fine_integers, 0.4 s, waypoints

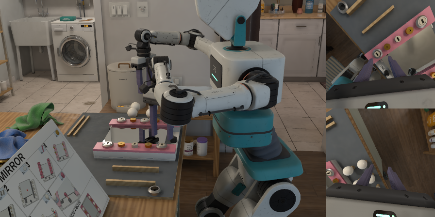R 400 -400 119, 0 0 -100, -69 -72 0, 54. L 353 76 94, 0 -1 -100, 78 -62 1, 57. Base. Camera 430 1302 651, -6 -94 -35, -100 7 -2
39985,-39990,11904,29148,-11688,-22,5381,35257,7574,9410,28243,13574,-3,5698,0,0,0

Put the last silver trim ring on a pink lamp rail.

39974,-39987,11893,29136,-11687,-20,5381,38120,22979,9414,25643,18064,-52,5698,0,-3,-4
